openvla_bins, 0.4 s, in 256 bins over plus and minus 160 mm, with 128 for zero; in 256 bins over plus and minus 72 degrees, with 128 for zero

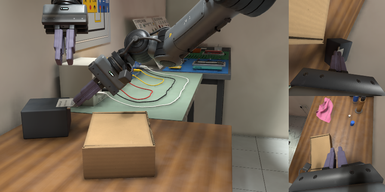R -172 -83 696, 5 93 -36, -100 2 -8, 12. L -168 9 833, -76 65 4, -63 -72 -30, 0. Base. Camera 312, 0 -97 -26

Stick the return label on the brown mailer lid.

128 128 128 128 128 128 33 130 125 129 118 129 127 0 128 128 128
